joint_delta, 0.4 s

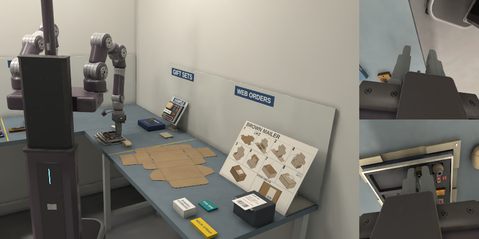R joints 25 21 80 86 0 -7 35, 246 -276 45, 0 0 -100, -87 -50 0, 11. L joints -14 40 15 135 0 -10 -69, 290 130 146, 0 0 -100, -99 -10 0, 30. Torso joints 834. Base. Camera -1693 -569 742, 95 -4 -29, -3 -100 4

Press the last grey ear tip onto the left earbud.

R497490502509512498491515 L500498499502500501500501 B500500500
